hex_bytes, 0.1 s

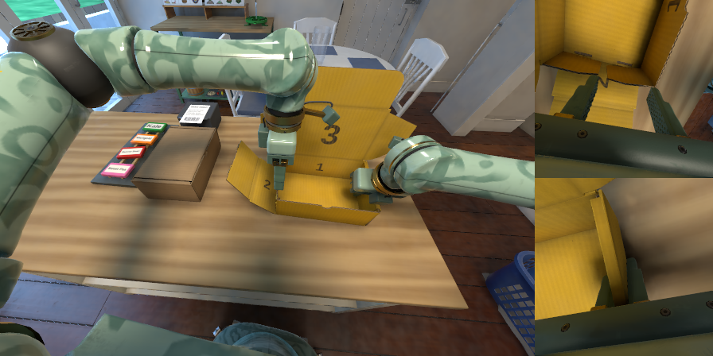R 253 398 275, 6 92 38, 99 -1 -15, 10. L 29 307 266, 0 100 -9, -11 -9 -99, 64. Base. Camera 420, 0 77 63, 100 0 0

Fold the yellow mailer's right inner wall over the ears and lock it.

800800800800800800ED97A381976586786B672B9A800800800
